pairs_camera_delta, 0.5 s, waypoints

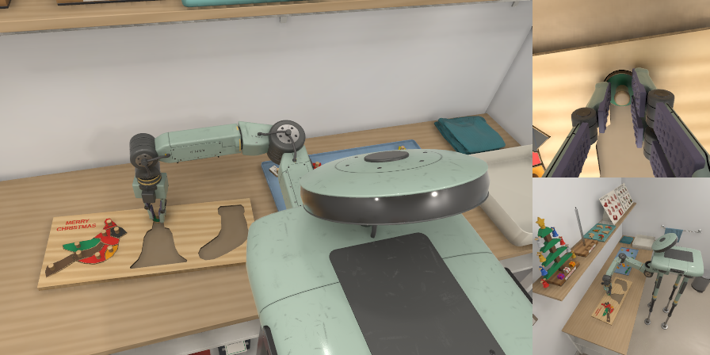R -321 105 1185, -6 70 72, 100 2 6, 19. Base. Camera 976, 6 -70 -72

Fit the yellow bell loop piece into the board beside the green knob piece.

position x=+14 y=-30 z=-22 rotation rx=-0.2 ry=+0.5 rz=+0.5 | base forward=+0 left=+1 turn_left=+0.0
